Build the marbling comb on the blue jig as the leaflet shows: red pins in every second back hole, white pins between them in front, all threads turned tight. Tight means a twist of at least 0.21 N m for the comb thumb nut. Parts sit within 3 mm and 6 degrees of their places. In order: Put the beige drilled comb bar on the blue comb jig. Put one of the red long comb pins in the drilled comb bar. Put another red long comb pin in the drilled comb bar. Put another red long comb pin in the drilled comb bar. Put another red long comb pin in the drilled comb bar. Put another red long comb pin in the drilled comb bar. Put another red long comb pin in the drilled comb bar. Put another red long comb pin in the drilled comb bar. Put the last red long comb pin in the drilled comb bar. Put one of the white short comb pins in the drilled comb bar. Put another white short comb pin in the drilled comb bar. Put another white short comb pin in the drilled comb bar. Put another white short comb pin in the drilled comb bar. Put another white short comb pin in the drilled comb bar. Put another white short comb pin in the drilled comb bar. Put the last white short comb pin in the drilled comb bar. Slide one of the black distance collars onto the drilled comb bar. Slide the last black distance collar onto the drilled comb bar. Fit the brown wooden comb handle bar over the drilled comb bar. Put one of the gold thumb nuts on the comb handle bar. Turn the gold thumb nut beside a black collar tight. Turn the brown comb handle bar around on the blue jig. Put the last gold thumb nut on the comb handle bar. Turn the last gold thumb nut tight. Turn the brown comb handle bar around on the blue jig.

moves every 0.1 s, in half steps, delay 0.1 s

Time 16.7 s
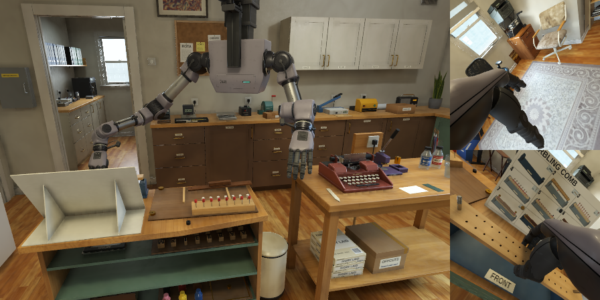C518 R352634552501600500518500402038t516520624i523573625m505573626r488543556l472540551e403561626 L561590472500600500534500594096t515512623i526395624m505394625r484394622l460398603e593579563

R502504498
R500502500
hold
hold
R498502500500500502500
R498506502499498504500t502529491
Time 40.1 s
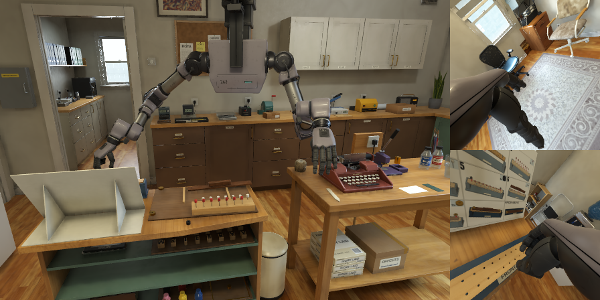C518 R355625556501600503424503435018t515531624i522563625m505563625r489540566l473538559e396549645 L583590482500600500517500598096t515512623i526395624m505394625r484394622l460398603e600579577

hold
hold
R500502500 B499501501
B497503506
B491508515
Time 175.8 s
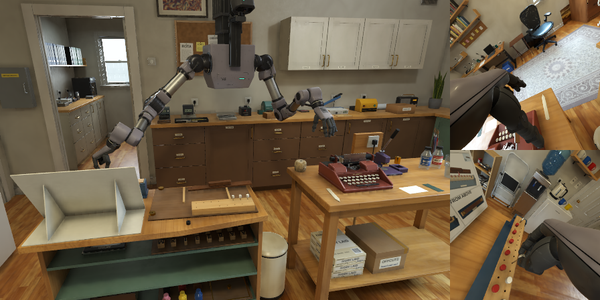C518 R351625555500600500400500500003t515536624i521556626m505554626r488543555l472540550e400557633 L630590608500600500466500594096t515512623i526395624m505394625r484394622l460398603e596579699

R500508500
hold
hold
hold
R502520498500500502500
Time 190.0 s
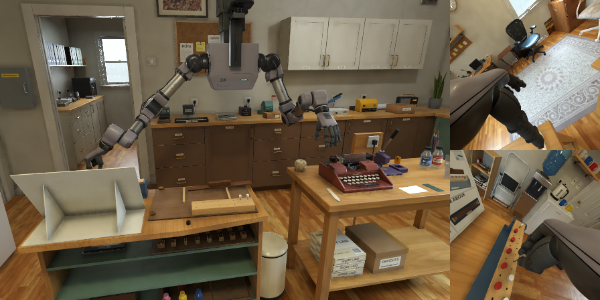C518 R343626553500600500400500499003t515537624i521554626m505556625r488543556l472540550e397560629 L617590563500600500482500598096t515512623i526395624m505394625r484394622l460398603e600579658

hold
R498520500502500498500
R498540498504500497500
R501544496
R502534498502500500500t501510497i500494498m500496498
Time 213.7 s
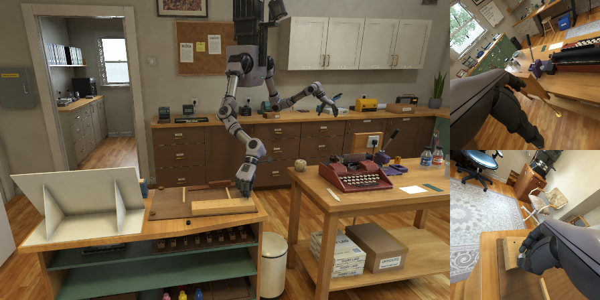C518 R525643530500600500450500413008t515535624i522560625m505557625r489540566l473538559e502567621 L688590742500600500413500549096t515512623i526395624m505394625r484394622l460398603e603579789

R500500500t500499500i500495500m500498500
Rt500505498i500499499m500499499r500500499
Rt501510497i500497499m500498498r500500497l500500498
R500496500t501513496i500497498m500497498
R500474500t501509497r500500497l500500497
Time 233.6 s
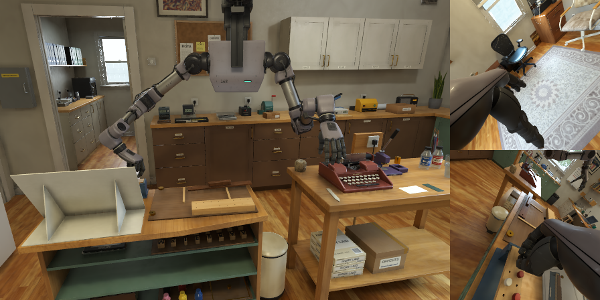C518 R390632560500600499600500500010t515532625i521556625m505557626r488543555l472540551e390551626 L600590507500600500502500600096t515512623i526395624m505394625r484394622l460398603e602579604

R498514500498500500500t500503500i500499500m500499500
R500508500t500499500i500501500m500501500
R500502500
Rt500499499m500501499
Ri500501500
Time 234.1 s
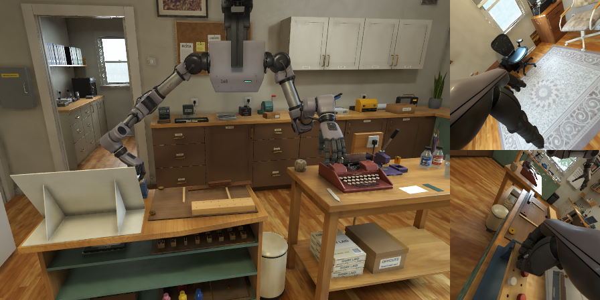C518 R390635560500600498600500501013t515531625i521558626m505559626r488543555l472540551e392553625 L600590507500600500502500600096t515512623i526395624m505394625r484394622l460398603e602579604

Rt500497500i500503500m500503500
Rt500495500i501508500m500507500r500499503l500499502
Rt500496500m500506500r500497506l500499504
Rt500499500r500497507l500499504
R500494500t500502500r500498506l500499505
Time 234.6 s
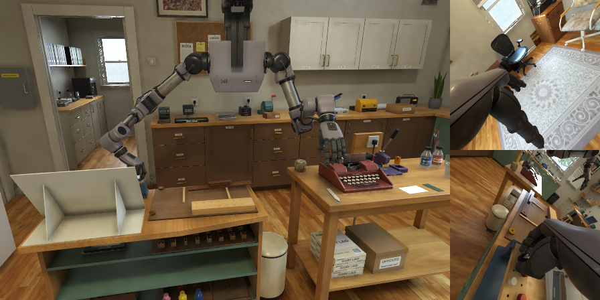C518 R390635560500600498600500501023t515526625i522564625m505565625r488542558l472539553e392553625 L601590507500600500502500600096t515512623i526395624m505394625r484394622l460398603e602579604

R500478500r500500505l500499504
R504460499l500499504
R513446496498500498500
R523446494495500497500
R525462494495500497500
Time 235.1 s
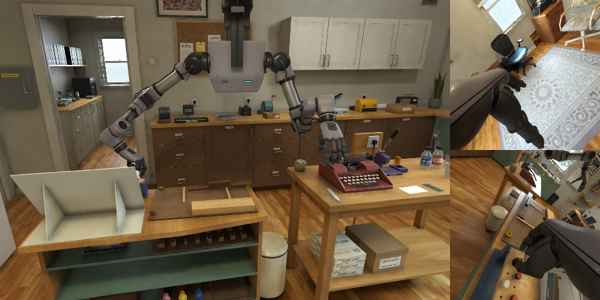C518 R391628560500600497600500501023t515528625i522566626m505566625r489540565l473538559e387546628 L601590507500600500502500600096t515512623i526395624m505394625r484394622l460398603e602578604

R520482497
R510496498498500498500
hold
R500500500
hold
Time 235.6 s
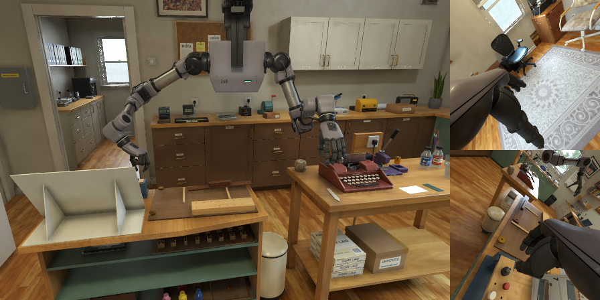C518 R395622559501600494600499501023t515528625i522566626m505566625r489540566l473538559e384540629 L601590507500600500502500600096t515512623i526395624m505394625r484394622l460398603e602579604

Ri500501500m500499500
Rt500493501i501509502m500493495
Rt500479502i502523503m500482480
Rt500469500i503531500m500481465
Rt500468498i503528497m500488461
Rt500478496i502517496m500495473
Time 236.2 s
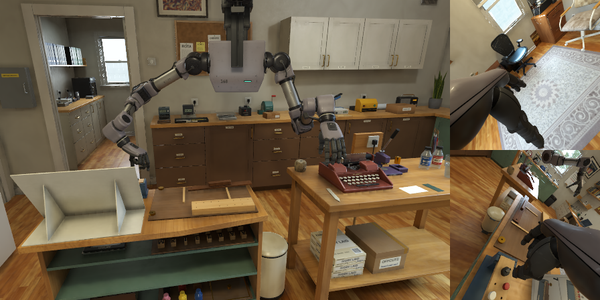C518 R395622559501600494600499501044t515509627i524588628m505548605r489540566l473538559e384540629 L601590507500600500502500600096t515512623i526395624m505394625r484394622l460398603e602579604

hold
Rm500499494
Rm500500496
hold
hold
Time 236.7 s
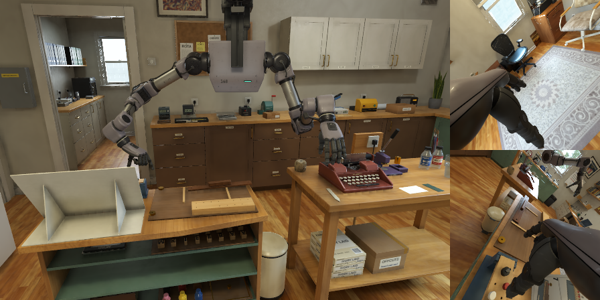C518 R395623559501600494600499501071t515488623i526605624m505543576r489540566l473538559e384540629 L601590507500600500502500600096t515512623i526395624m505394625r484394622l460398603e602579604

hold
R526500487496498499500t500508502i499494501
R556502472489498496500t500511502i499491501
R583510462485498494500t500513502i499489501
R592518456483496493500t500512500i499490500
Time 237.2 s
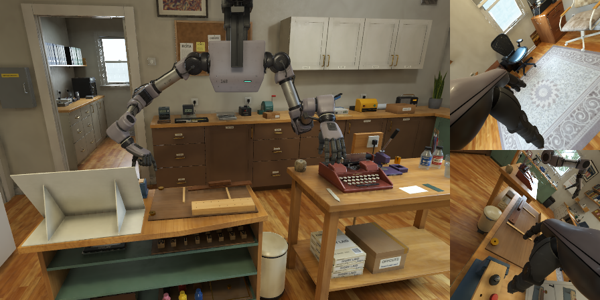C518 R403623555503599489600497502060t515496624i525597626m505543575r489540566l473538559e386543630 L601590507500600500502500600096t515512623i526395624m505394625r484394622l460398603e602579604

R599522453483496493500t500511500i499490500
R598522455483498493500t500510500i499489500
R600522459481498493500t500510500i499489500
R603522462481496493500t500510500i499489500
R604520468483496493500t500509500i499489500
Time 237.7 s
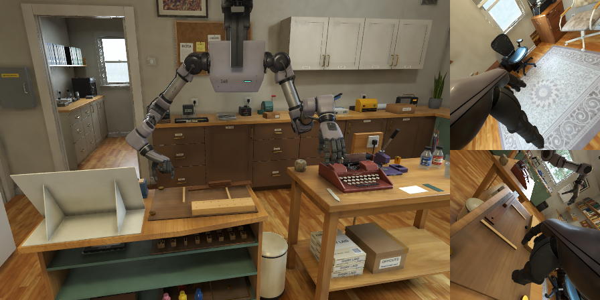C518 R430629542510596473599491506035t515512625i524580626m505543575r489540566l473538559e403565629 L601590507500600500502500600096t515512623i526395624m505394625r484394622l460398603e602579604

R605520472482498491500t500508500i499489500
R608518478480498491500t500507500i499495500
R609518484481496493500t500503500i499495500
R610518491483496493500t500502499i499495499m500500499
R608516494482496491500t500501500i500499500
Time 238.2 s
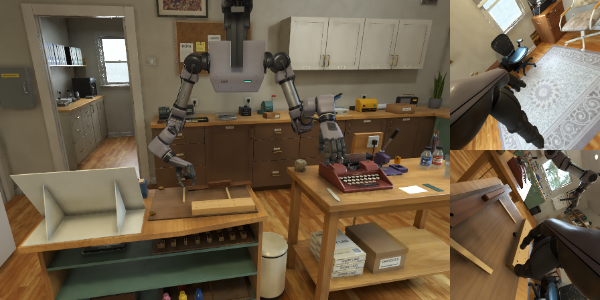C518 R459634536518589458598485511018t515522625i522568626m505543575r489540566l473538559e429580629 L601590507500600500502500600096t515512623i526395624m505394625r484394622l460398603e602579604

R607516496482498491500i500499500
R609518498483498493500t501505499i500496499
R599526499485498492500t500501500i500501500m500500501
R581538498487498494500t500502500i500502500
R547546500491498497500i500503501
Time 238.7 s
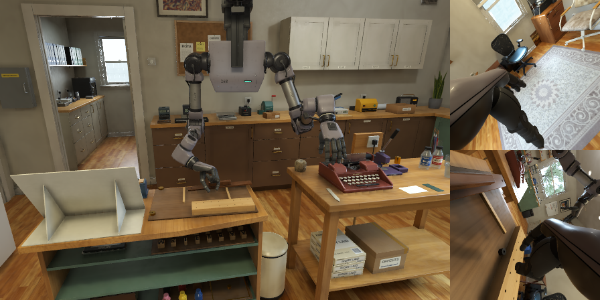C518 R487639534526580446597480516014t515525624i522565625m505543574r489540566l473538559e458585631 L601590507500600500502500600096t515512623i526395624m505394625r484394622l460398603e602579604

R520546501
R504530499
R500514500
hold
hold
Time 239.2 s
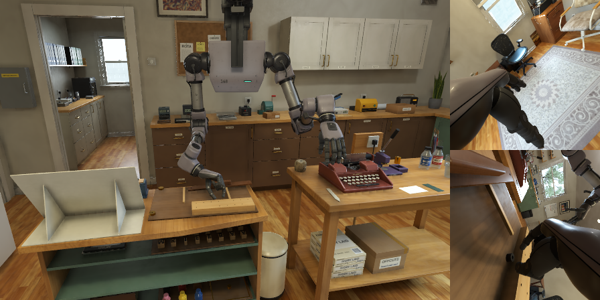C518 R492647534527578444596480517015t515526624i522567626m505543575r489540566l473538559e463586629 L601590507500600500502500600096t515512623i526395624m505394625r484394622l460398603e602579604

hold
R500514500
R500528500t500502500i500497500
R500530500t500505500i500494500
R498526502t500505500
R498516502t500505500i500494500
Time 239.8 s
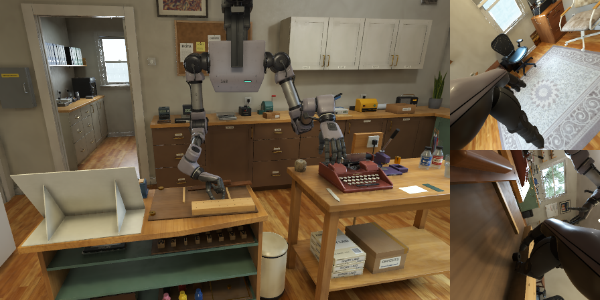C518 R492652534527578444596480517011t515528624i522565626m505543575r489540566l473538559e463586628 L601590507500600500502500600096t515512623i526395624m505394625r484394622l460398603e602579604

Rt501504500i500494500
Ri500494500
Ri500496498m500500499
Rt503507498i500492496m500500497r500500499l500500498
R504506499t503512496i499488495r500500497
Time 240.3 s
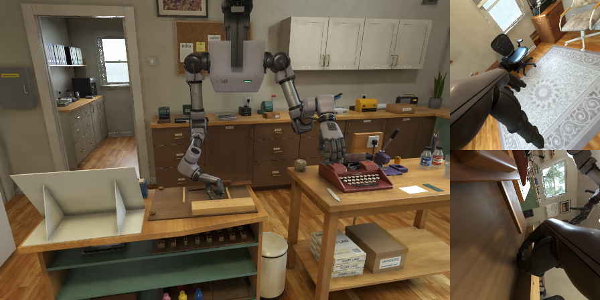C518 R491653534526578443596480517004t513532624i521559626m505543574r489540566l473538559e462586627 L600590507500600500502500600096t515512623i526395624m505394625r484394622l460398603e602579604

Rm500500497l500500497
Ri499491497m500500497r500500497
Rt502504499i500498499m500500497r500500497l500500498
Rt500501500i500499500m500500497l500500498
hold
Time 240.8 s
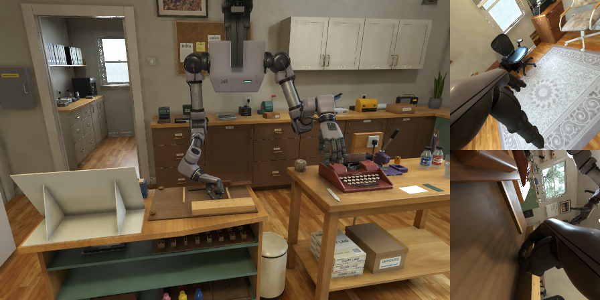C518 R491653534526578444596480517000t515538622i521552623m505544569r489540561l473538556e462586627 L600590507500600500502500600096t515512623i526395624m505394625r484394622l460398603e602579604

R502502500m500500501r500500501l500500501
Ri500501500
R502502498t500499500
R502498498
R502486498t500498500i500502500
R502474498t500496500i500504500
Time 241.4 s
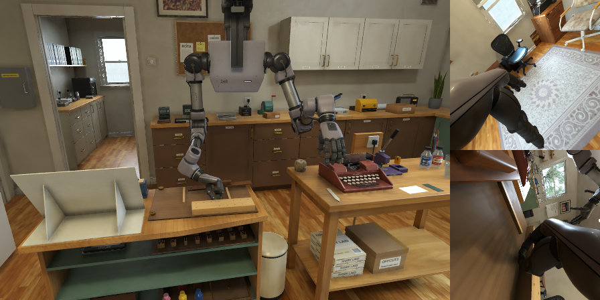C518 R491653535526578444596480517000t515537623i521553624m505544569r489540562l473538556e463586628 L601590507500600500502500600096t515512623i526395624m505394625r484394622l460398603e602579604

R500470498t500491501i501511501m500500502r500500502l500500501
R500476498t500490501i501514501m500500503r500500503l500500502
R502486500t500493501i501511501m500500503r500500503l500500502
Rt500497501i500504501m500500503r500500502l500500502
Rr500500502
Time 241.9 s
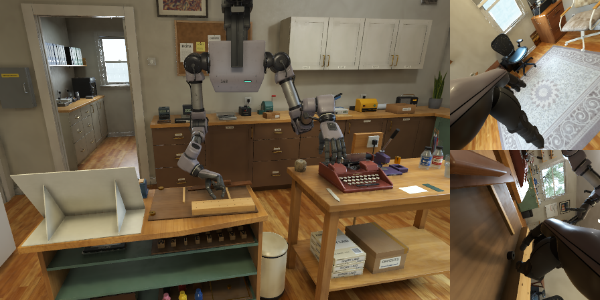C518 R492647534526578444596480517014t515526624i522568625m505543573r489540565l473538558e463586629 L601590507500600500502500600096t515512623i526395624m505394625r484394622l460398603e602579604

hold
hold
R500514502
R503528504t500502500
R503530504t500505500i500496500
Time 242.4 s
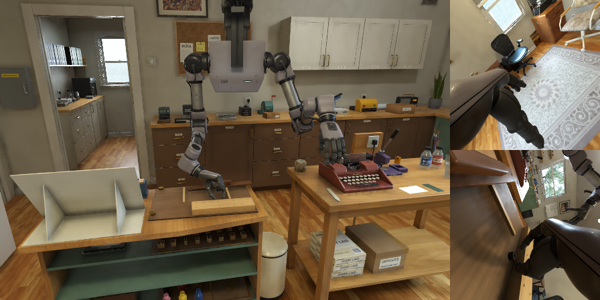C518 R492649535526578444596480517014t515526624i522567625m505543574r489540566l473538559e463586629 L601590507500600500502500600096t515512623i526395624m505394625r484394622l460398603e602579604

R503524504t500505500
R500514502t500505500i500496500
Rt501504500i500496500
Rt502503500i500496500
Rt502504500i500496500
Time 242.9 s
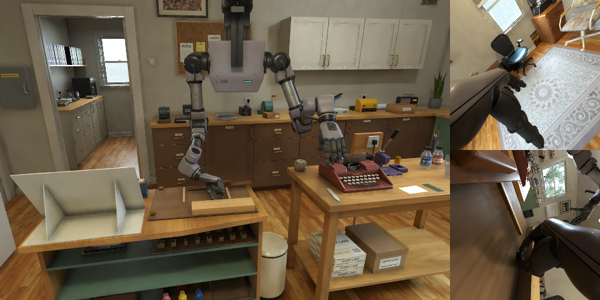C518 R492653535526578443596480517006t513532624i522562625m505543574r489540566l473538559e463586628 L600590507500600500502500600096t515512623i526395624m505394625r484394622l460398603e602578604

R504506501t502502499i500498499
Rt502507498i499494498m500500498r500500498l500500499
Rt503512496i499490496m500500497r500500497l500500497
R504504499502498498500t503513496i499489496m500500497
Rt504513496m500500497r500500497
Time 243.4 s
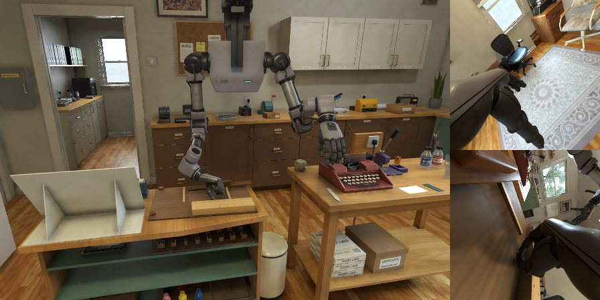C518 R492653535526578443596480517003t512533624i522559625m505544572r489540564l473538557e463586628 L600590507500600500502500600096t515512623i526395624m505394625r484394622l460398603e602579604

Rt504512497m500500497r500500497l500500498
R502498502m500500497l500500498
R500474502500502500500m500500497r500500497l500500498
R496444499500504500500t504510497i499492497m500500497l500501498
R481426495500510500500t504506499i500496499m500500497r500501497l500501498
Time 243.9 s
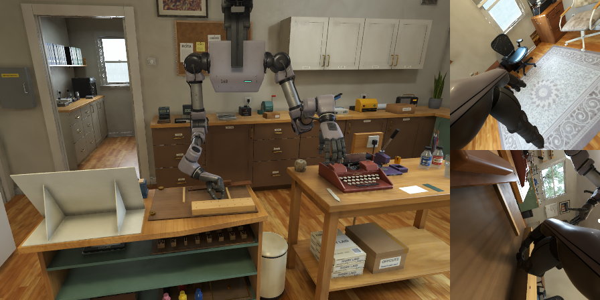C518 R492649535526578444596480517003t513534624i522559625m505544567r489540560l473538554e463586629 L601590507500600500502500600096t515512623i526395624m505394625r484394622l460398603e602579604

R468420489500520500500t503508498i499495498m500500497l500501498
R455438487500530500500t502509498i499493498m500501498r500501498l500501498
R445458485500536500500t502510497i499491497m500501498r500501498
R440470482498538498500t502511497i499489497r500501499l500501499
R444478483498536500500i499488496r500501499
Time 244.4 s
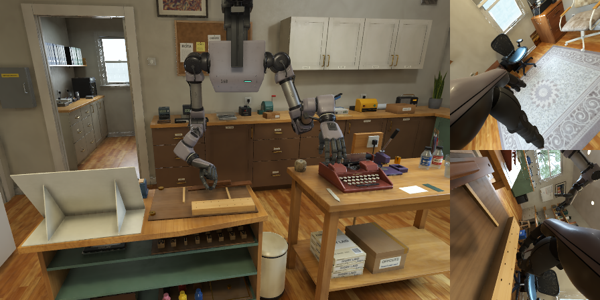C518 R480633532512579439598480493003t514534624i522560625m505545563r488542556l472540551e460585637 L601590507500600500502500600096t515512623i526395624m505394625r484394622l460398603e602578604

R466488490500522500500t503512496
hold
R500500498498502500500t503510497i499491497
Rt502506498i499494498
R500500502t502505499i499496499m500500501r500500501l500500501
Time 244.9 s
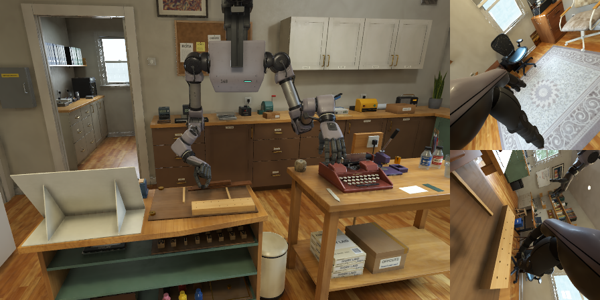C518 R474631530504578438596479480003t513534624i522560625m505545563r488543556l472540551e457584641 L601590507500600500502500600096t515512623i526395624m505394625r484394622l460398603e602579604

R496498501500502500500m500500502r500500502l500499501
R474492492500516500500r500499502l500499502
R453486486500530500500m500500502r500499502
R442482483500536500500i500494498
R442480483500538502500t502507498i500493497
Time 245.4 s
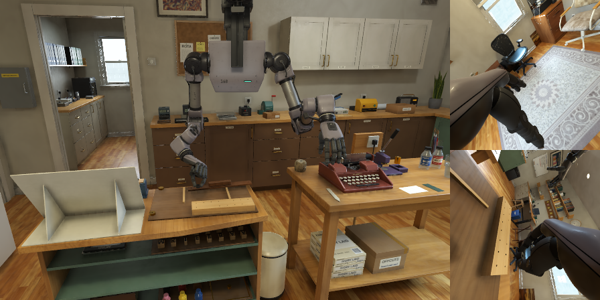C518 R467629528495578438592479467004t514534624i522561626m505545565r488542558l472539553e456584642 L600590507500600500502500600096t515512623i526395624m505394625r484394622l460398603e602579604

R440480482500538502500t502509498i499491497m500500499r500501499l500500499
R440480482500538500500t502510497i499491497m500500498r500501498l500501498
R436478482498538500500t502512497i499490497
R435478485498540502500t502512496i499488496m500500498
R431480487500540502500t503512496r500500499
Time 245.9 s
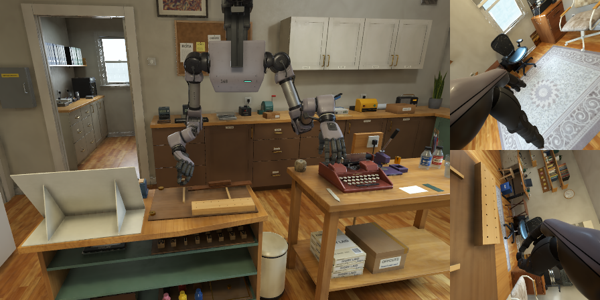C518 R450623523475578443575479438003t513534624i522560625m505545564r488543557l472540551e455583644 L601590507500600500502500600096t515512623i526395624m505394625r484394622l460398603e602579604

R427480488500540502500
R423480491500538502500
R422480493498538502500
R418482496498538502500
R413482499500540502500
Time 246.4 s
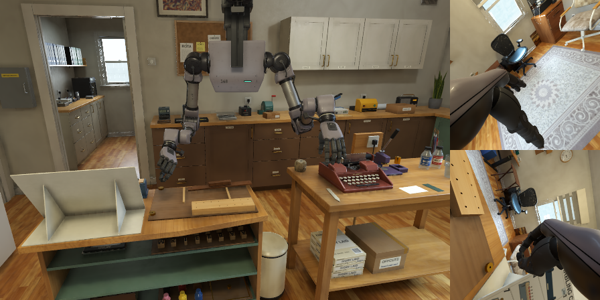C518 R429618521457578455549479415003t513535624i522560625m505545563r488543556l472540551e450583642 L601590507500600500502500600096t515512623i526395624m505394625r484394622l460398603e602579604

R405480502500540502500
R399480505500540502500
R396480509500538502500
R395480514500538502500
R392484518500536502500
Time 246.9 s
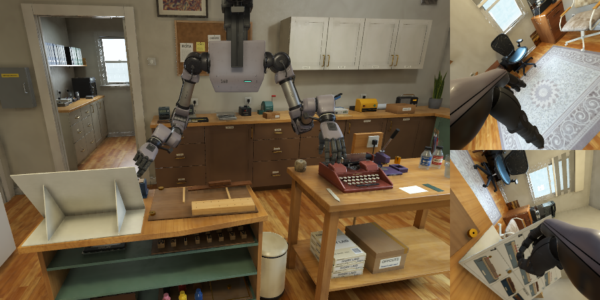C518 R403613523444579473517479404003t513535624i522560625m505545563r488543556l472540551e433580640 L601590507500600500502500600096t515512623i526395624m505394625r484394622l460398603e602578604

R392484522500532502500
R391484525500532502500
R393486524500532502500
R396486524500530502500
R395486524500530502500
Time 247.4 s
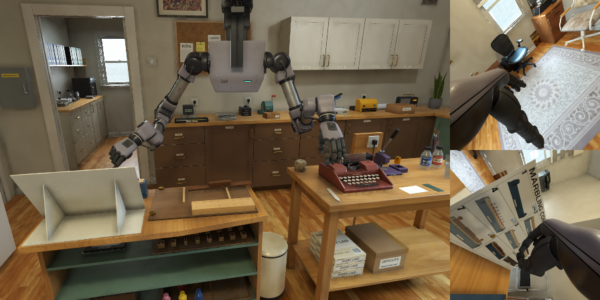C518 R374609530439579491489479403003t513535624i522560625m505545563r488543556l472540551e411569639 L601590507500600500502500600096t515512623i526395624m505394625r484394622l460398603e602578604

R395484524500530502500
R395486526500530500500
R393486526500530502500
R396486524500528502500
R396488524500528500500
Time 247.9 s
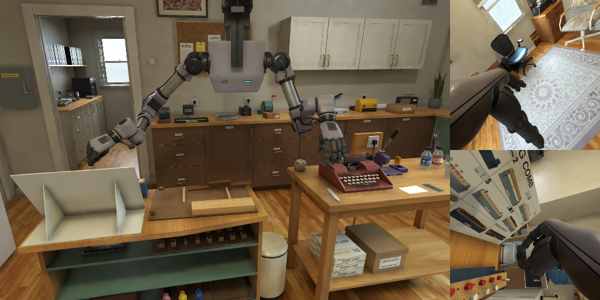C518 R343605538439578509461479410003t513535624i522560625m505545563r488543556l472540551e394555635 L601590507500600500502500600096t515512623i526395624m505394625r484394622l460398603e602579604

R398492523500528500500
R404506522502528502500
R416522518502524502500
R436542515500518500500
R453554512500512502500
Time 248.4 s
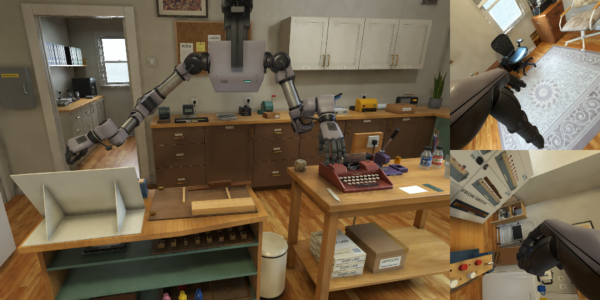C518 R321607544442578522442480421003t513535624i522560625m505545563r488543556l472540551e393554627 L601590507500600500502500600096t515512623i526395624m505394625r484394622l460398603e602579604

R471562507500508502500
R484564503
R494560501500502500500
R500552500
R504534497t504509497i499490496
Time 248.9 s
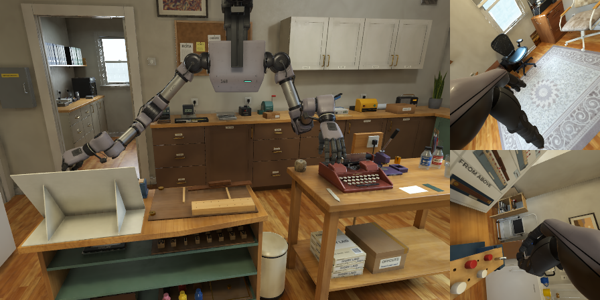C518 R314622545444578526438480424003t513535624i522560625m505545563r488543556l472540551e401562615 L601590507500600500502500600096t515512623i526395624m505394625r484394622l460398603e602579604

R502520500t504505499i499494498
R500512500t504504499i500495498m500500501r500500501
Rt503505499m500500502r500500502l500499501
R502504500r500499502
R500502500t501506499m500500502l500499502
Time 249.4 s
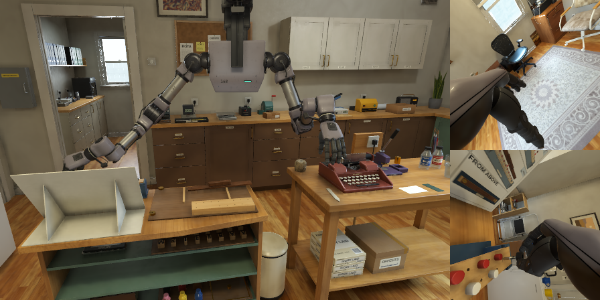C518 R315627545443578526438480424005t515533624i522560625m505545564r488543557l472540552e403564611 L601590507500600500502500600096t515512623i526395624m505394625r484394622l460398603e602579604

R500502500
hold
hold
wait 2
R502500500
R504498501t500506498i500495499r500500501
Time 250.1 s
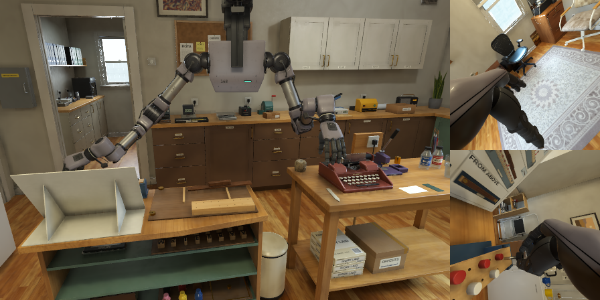C518 R315627545443578526438480424005t515533625i522560625m505545566r488542558l473539553e403564611 L601590507500600500502500600096t515512623i526395624m505394625r484394622l460398603e602579604

R502500502
R500502502
hold
R500504500
R500506500
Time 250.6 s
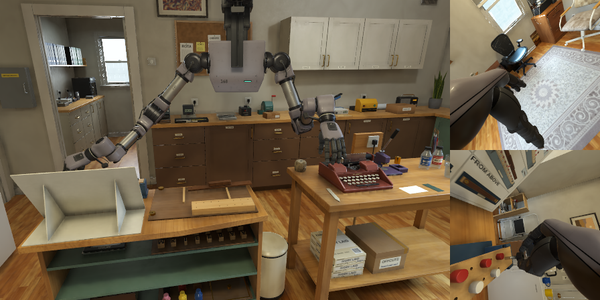C518 R315627545443578526438480424004t513534624i522561626m505545566r488542559l473539553e403564612 L601590507500600500502500600096t515512623i526395624m505394625r484394622l460398603e602579604

R500508500
hold
hold
hold
R500514498504500499500
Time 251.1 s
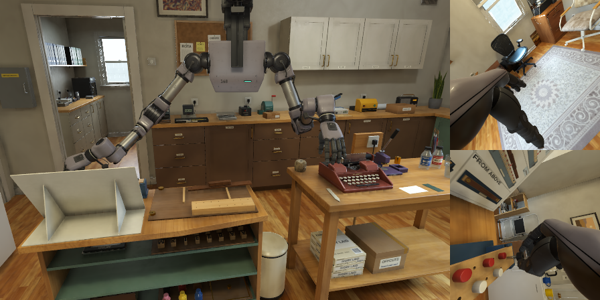C518 R315629545443578526438480424004t513534624i522560626m505545566r488542559l473539553e404565611 L601590507500600500502500600096t515512623i526395624m505394625r484394622l460398603e602579604

R500528498510500496500
R500528498510500496500
R500522498508500497500t501504499i500496499
R500514500t500501500i500499500
R500508498502500500500t500499500i500501500
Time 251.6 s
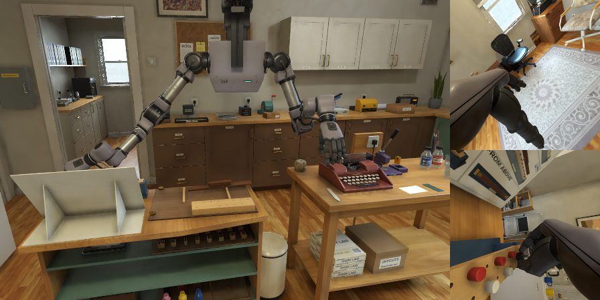C518 R315634545445578531437486423004t513533624i522560626m505545566r488542559l473539553e406565603 L601590507500600500502500600096t515512623i526395624m505394625r484394622l460398603e602579604

hold
R500500500t500499500i500501500
Ri500502500
Rt500497500i500503500
Rt500496500i500504500
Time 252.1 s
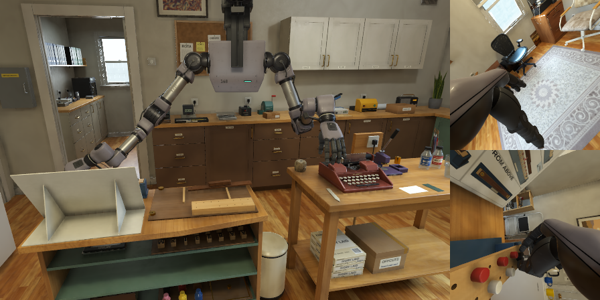C518 R315635545445578531437487423007t513531624i522562626m505545566r488542559l473539553e407565601 L601590507500600500502500600096t515512623i526395624m505394625r484394622l460398603e602579604

Rm500500502r500499501l500500501
Rt501500500i500499500m500499505r500499504l500499504
R500482500t502498500i500502500m500500506r500499505l500499504
R502456502t502495500i501504500m500499505r500499505l500499504
R521446505499494496500t501495500m500500504
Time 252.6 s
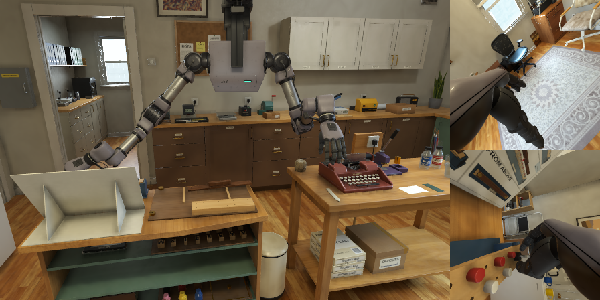C518 R315632545445578531437487423012t514527624i522566626m505544571r489540563l473538557e406565603 L601590507500600500502500600096t515512623i526395624m505394625r484394622l460398603e602579604

R550454508498486488500r500500502l500500502
R579472513499482482500l500500501
R594486515498478478500
R600496514498476476500
R602500515498476476500
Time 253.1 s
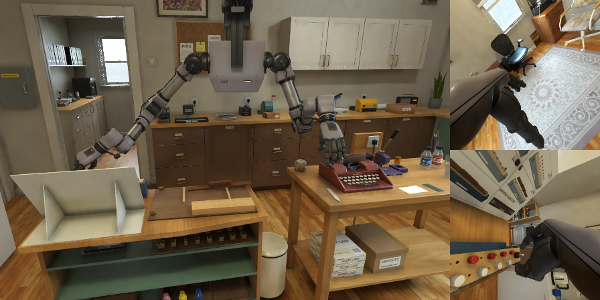C518 R333624548452585522449493415018t515523624i522569626m505544574r489540566l473538559e399560628 L601590507500600500502500600096t515512623i526395624m505394625r484394622l460398603e602578604

R600500516498476476500
R602500515498476474500
R600500514498476474500
R600498514498476476500
R600498516498476476500
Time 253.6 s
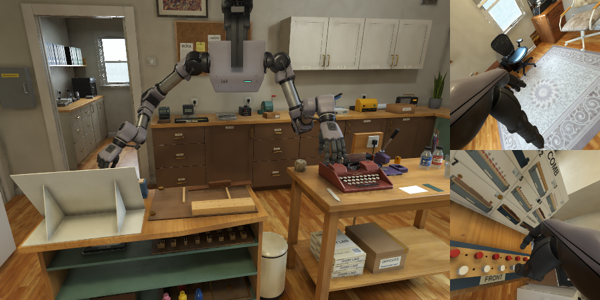C518 R361624551467594511468500405018t515523624i522569626m505544574r489540566l473538559e392549644 L601590507500600500502500600096t515512623i526395624m505394625r484394622l460398603e602578604

R598500514498476474500
R600500514498474474500
R597500512496476476500
R600500514496476476500
R600500514498476474500
